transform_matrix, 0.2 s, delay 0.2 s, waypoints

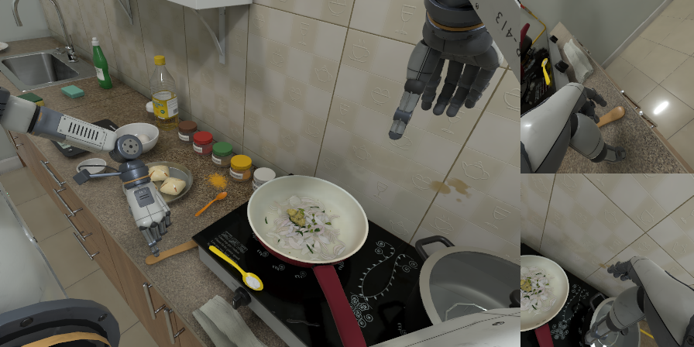R 514 -137 473, 0 0 -100, 100 0 0, 96, tips 15 -12 123, 21 106 124, 4 106 125, -13 107 122, -28 104 102. L 299 272 44, 0 0 -100, 18 98 -1, 52, tips 15 -1 124, 15 -92 125, 6 -44 75, -10 -40 66, -22 -39 59. Camera 97 -234 648, 60 51 -61, 69 -72 7
right matrix: 0.002 1.000 -0.001 0.514 1.000 -0.002 0.001 -0.137 0.001 -0.001 -1.000 0.473; gripper: 0.096; thumb: 0.015 -0.012 0.123; index: 0.021 0.106 0.124; middle: 0.004 0.106 0.125; ring: -0.013 0.107 0.122; little: -0.028 0.104 0.102
left matrix: -0.984 0.180 -0.002 0.299 0.180 0.984 -0.005 0.272 0.001 -0.005 -1.000 0.044; gripper: 0.052; thumb: 0.015 -0.001 0.124; index: 0.015 -0.092 0.125; middle: 0.006 -0.044 0.075; ring: -0.010 -0.040 0.066; little: -0.022 -0.039 0.059

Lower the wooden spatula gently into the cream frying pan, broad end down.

right matrix: 0.002 1.000 -0.001 0.513 1.000 -0.002 0.001 -0.137 0.001 -0.001 -1.000 0.473
left matrix: -0.975 0.224 -0.003 0.310 0.224 0.975 -0.005 0.260 0.002 -0.006 -1.000 0.041; gripper: 0.032; thumb: 0.016 -0.015 0.110; index: 0.016 -0.078 0.107; middle: 0.006 -0.044 0.074; ring: -0.010 -0.041 0.066; little: -0.021 -0.039 0.060
